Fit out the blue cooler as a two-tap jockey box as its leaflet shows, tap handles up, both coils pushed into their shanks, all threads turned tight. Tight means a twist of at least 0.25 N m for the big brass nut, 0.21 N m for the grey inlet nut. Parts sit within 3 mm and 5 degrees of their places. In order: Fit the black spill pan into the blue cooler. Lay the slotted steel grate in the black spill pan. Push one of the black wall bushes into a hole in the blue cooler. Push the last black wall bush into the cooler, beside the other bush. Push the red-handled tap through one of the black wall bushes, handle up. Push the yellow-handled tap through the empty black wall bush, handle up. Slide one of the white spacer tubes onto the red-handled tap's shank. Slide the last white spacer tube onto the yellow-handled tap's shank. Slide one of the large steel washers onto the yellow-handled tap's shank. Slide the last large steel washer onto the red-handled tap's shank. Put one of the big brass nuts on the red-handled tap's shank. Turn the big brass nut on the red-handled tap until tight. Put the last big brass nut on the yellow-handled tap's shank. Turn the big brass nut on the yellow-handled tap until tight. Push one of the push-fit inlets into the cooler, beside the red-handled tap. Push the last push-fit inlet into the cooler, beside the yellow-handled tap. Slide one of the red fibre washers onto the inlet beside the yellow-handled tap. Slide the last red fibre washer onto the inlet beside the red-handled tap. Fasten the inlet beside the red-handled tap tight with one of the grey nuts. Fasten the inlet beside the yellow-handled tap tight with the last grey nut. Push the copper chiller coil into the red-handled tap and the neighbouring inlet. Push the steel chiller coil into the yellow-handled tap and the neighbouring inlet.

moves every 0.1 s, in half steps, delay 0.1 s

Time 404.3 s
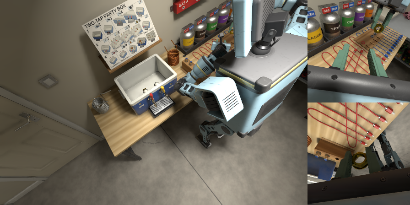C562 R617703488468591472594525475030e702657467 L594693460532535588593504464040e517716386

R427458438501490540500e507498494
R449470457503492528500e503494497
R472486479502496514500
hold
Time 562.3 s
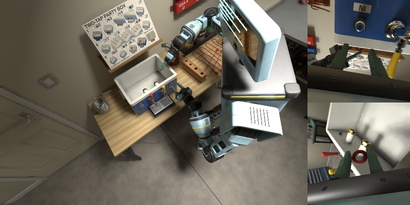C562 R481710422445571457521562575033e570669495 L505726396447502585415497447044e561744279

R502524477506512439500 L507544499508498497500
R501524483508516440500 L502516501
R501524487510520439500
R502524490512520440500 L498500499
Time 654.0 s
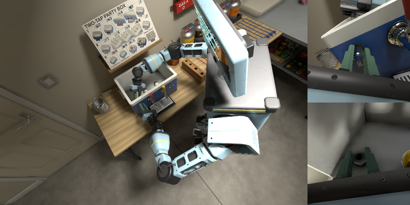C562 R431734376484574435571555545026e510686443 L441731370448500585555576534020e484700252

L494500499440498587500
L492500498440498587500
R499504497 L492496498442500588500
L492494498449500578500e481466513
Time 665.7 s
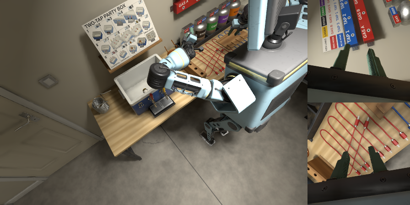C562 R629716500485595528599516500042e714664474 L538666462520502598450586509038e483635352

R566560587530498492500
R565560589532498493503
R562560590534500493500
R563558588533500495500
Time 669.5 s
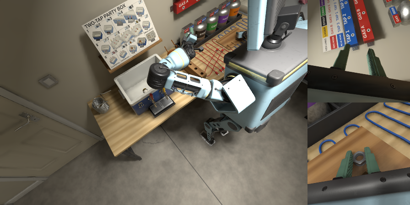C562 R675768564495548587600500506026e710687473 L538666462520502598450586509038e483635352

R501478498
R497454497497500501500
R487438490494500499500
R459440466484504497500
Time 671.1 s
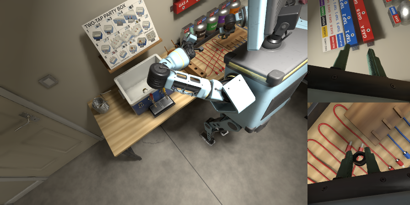C562 R616734511516597521599484500026e684669488 L538666462520502598450586509038e483635352

R445480451477504496500
R470490473488504497500
hold
hold
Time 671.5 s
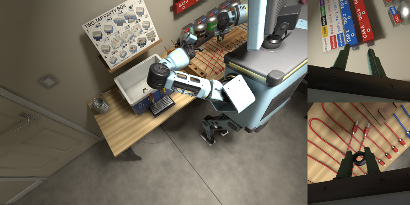C562 R610732507518598513598482499026e676668489 L538666462520502598450586509038e483635352

hold
R500500500 B500500501
B502503508
B504508520
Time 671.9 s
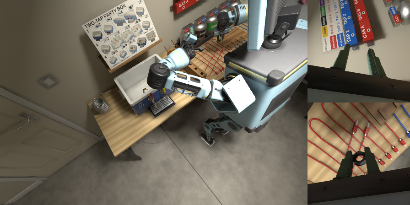C562 R609732507518598513598482500026e674668490 L537666462519502598450586508038e483635351

B507513535
B510518548
B512522559
B514526567
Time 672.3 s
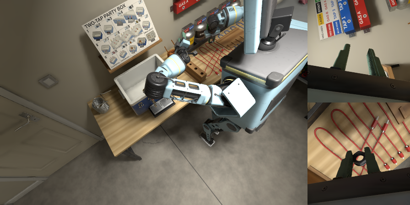C562 R582733504516598515598482513026e649668495 L516666449505502600450586501038e478635332

B514528572
B514528574
B514527573
B513526568
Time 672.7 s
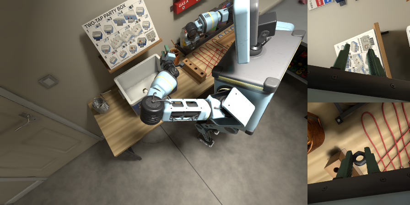C562 R535732488512598519591482536026e607668497 L484666420481501598451586489038e476635300

B512523560
R502500501499500502500 B510519550
B508514539
B505509525
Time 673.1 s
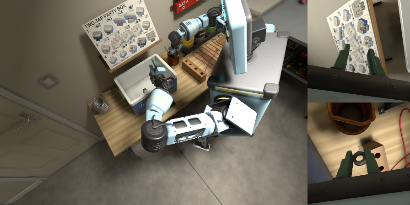C562 R511732476509598520586482548026e578668493 L470666401469501595453587483038e478635278

hold
hold
hold
hold
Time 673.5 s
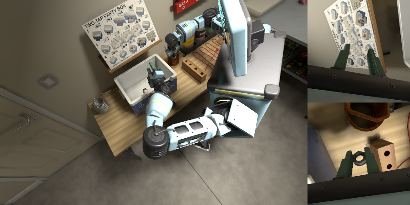C562 R509732474508598520585483549026e575668492 L469666399467502594453586482038e479635276

hold
hold
hold
hold
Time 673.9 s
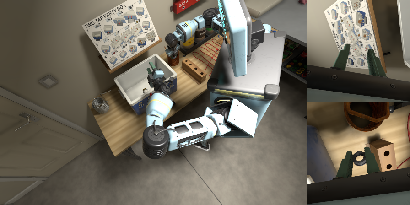C562 R509732474508598520585483549026e575668492 L469666399467502594453586482038e479635276

R496486498496502514500 L506502501507500479500
R490468493490506531500 L512506499515502457500
R485452493486508544500 L519508498522504437500
R484444493483510552500 L522508499526504424500
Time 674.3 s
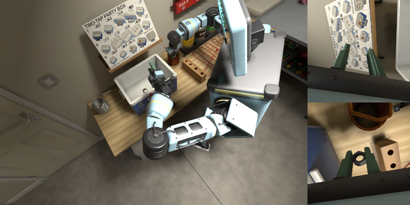C562 R507726473490598514588503547026e583667496 L471667399468502595480597491038e478640274

R483438490481510557500 L522508499528504420500
R483436490481510557500 L522510499528504418500
R483436490481510557500 L522510499528502418500
R481432489481510557500 L522510499529502417500
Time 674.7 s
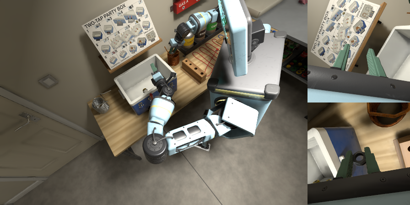C562 R503713471450587504582545536026e601667499 L477669398472502596540591510038e476651271

R479432479477506555500 L522512499528504418500
R475432464473500554500 L522516499528504420503
R467438439468490545500 L521520498528502420500
R458446415462478535500e489504499 L521522498530500419500
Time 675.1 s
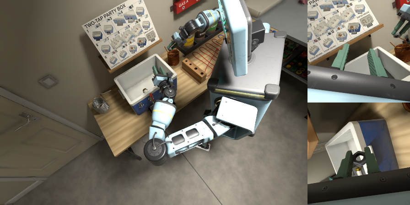C562 R497697460420558485555581522026e611668499 L482672398474500597588540524041e476663270

R452464394460466519500e456506500 L521526498530500419500
R451478381464458508500e427510495 L522528499529502417500
R453492377469454497500e407518491 L522530501528502418500
R456500381473450488500 L522534499530500419500
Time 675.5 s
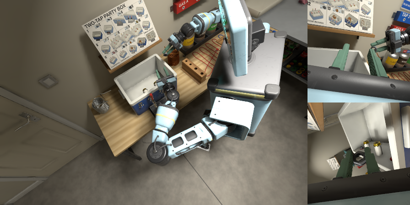C562 R487693439426547452546587515026e597670498 L486677398474497596595484525041e478679271

R460514390479452475500 L521540498530500419500
R468522397487458466500 L521538498530500419500
R478536418498466457500 L521542498528500418500
R487544441509472451500e397482451 L522544499530500419500
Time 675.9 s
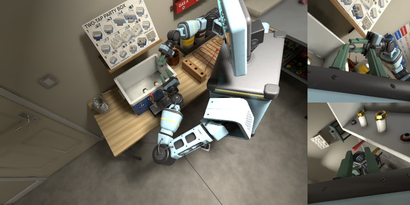C562 R480698417458555428561576523026e572675490 L491685398471494595567427516041e483697271

R496548465520480447500 L522546499532498420500
R501550483529488447500 L522550499532498420500
R504552495532492449500 L523554497532498420500
R506550501534492450500 L521558497534498421500e583582501
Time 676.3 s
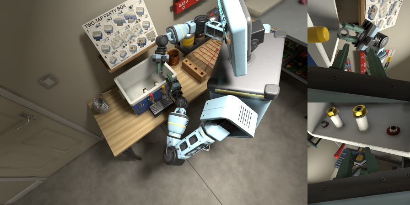C562 R480710413496579439582537543026e554669479 L496697397465492593505400493041e497716272

R509548504534492450500 L521560498534496421500
R509548504534494450500 L522562499535496424503
R509548504537494449500e430488408 L523566497535494424500
R509542504535494452500e434496399 L523568497536494422500
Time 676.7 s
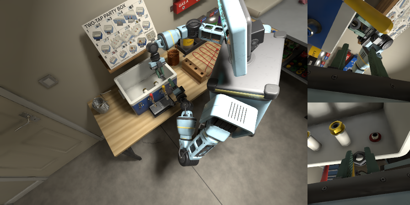C562 R482719413527587458586497551026e539666463 L499708397458491590456415471044e520733272

R507532503528494462500e449506409 L521570497536492422500
R505524502520496472500e464512424 L521568497533492427500
R504516502512498483500 L514542498520496456500e570514506
L504512500507498485500e495498496
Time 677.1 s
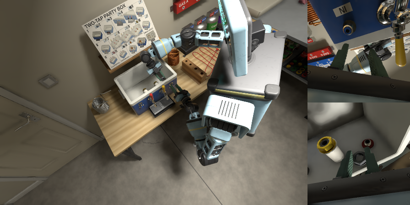C562 R483724414548584473581471551026e531667447 L503721396451494587425453454044e545740274

L497500501501500498500e458492492
L498502499501500498500e451490491
L505522498511498476500e502500496
L516548499526494448500e571512508
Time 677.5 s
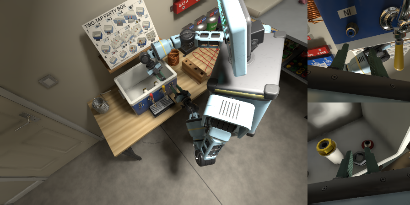C562 R482724414548584473581470551026e530667447 L503723396450495586421461452044e539739273

R502498501 L521556498529494441500e597514514
L516546499522496451500e573506509
L507528499514498469500e535502505
hold
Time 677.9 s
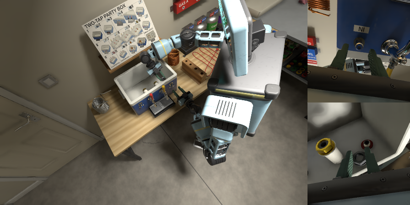C562 R483724414548584473581471551026e531667447 L506732396447500584416500447044e554741275

hold
hold
hold
hold
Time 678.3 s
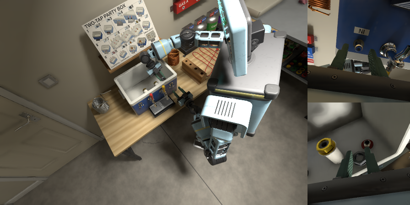C562 R483724414548584473581471551026e530667447 L506732396447500585415500447044e554741275

hold
hold
R502500501
hold
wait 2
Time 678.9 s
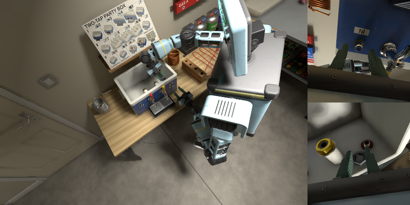C562 R483724414548584473581471551026e531667447 L506732396447500585415500447044e554741275

L488494517501500498496
L474488532502500496492
L472488538
L477492531499500497496
L484496526
